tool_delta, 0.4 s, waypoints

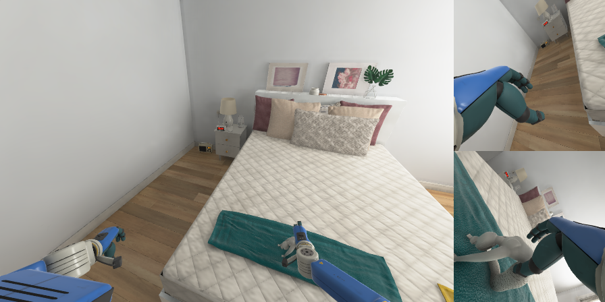R 347 735 488, 40 84 38, 3 -43 90, 68, tips 15 5 124, 21 88 126, 4 88 125. L -375 575 340, -4 99 16, 25 17 -95, 60, tips 15 -9 124, 22 -84 125, 4 -84 125. Base. Head 20 29. Camera 858, 0 48 88, 100 0 0

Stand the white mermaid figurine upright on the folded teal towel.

R465517425500500500501t500499500i500500500m500500500 L500500500500500500501t500500500i500501500m500500500 B500500500
